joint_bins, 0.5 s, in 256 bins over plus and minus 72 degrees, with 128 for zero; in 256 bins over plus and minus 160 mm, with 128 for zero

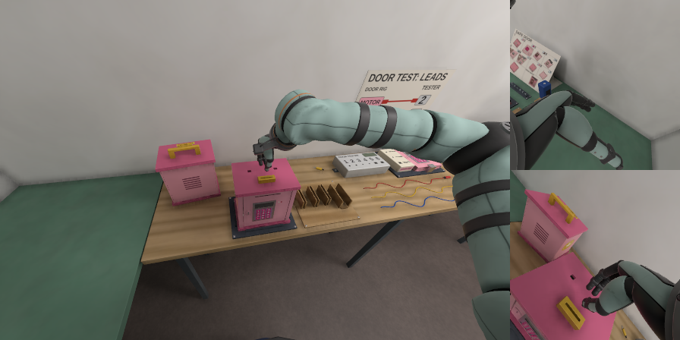R joints 97 63 -68 115 97 -92 96, 523 -114 225, -2 2 -100, 99 16 -1, 13, tips 12 27 105, 20 52 105, 5 52 105. L joints 30 132 9 128 -144 142 -38, 363 441 410, 73 47 -50, 66 -67 33, 81, tips 13 10 103, 18 -89 104, 3 -89 105. Torso joints 205. Base. Head -10 32. Camera 172 -15 528, 73 -15 -67, -17 -98 3

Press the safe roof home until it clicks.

130 124 122 129 124 120 147 40 128 128 128 128 128 128 128 128 128 128 128 128 128 128 128 128 255 128 128 128 128 128 128 128 128 128 128 128 128 128 128 128
